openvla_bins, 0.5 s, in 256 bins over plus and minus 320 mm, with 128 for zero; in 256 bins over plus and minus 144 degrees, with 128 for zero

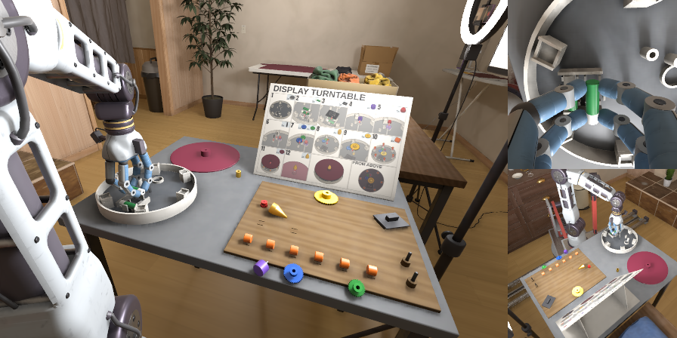R -299 46 631, -3 88 48, 33 -45 83, 10, tips 18 -12 146, 18 13 146, -18 12 147, -18 -13 147. Base. Camera 1168, 5 -88 -48

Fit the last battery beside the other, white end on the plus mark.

128 132 130 128 128 128 0 128 128 128 128 128 128 128 128 128 128 128 128 128 128 128
